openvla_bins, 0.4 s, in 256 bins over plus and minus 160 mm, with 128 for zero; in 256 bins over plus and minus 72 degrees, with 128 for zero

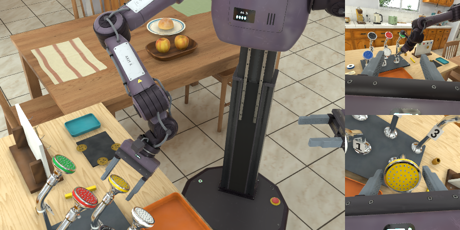R -149 192 1054, -59 80 13, -79 -61 13, 77. L 331 39 946, -100 3 -4, -5 -62 78, 71. Camera 972, 0 -79 -62

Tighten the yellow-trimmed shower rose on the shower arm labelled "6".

128 128 128 159 86 121 167 128 128 128 128 128 128 165
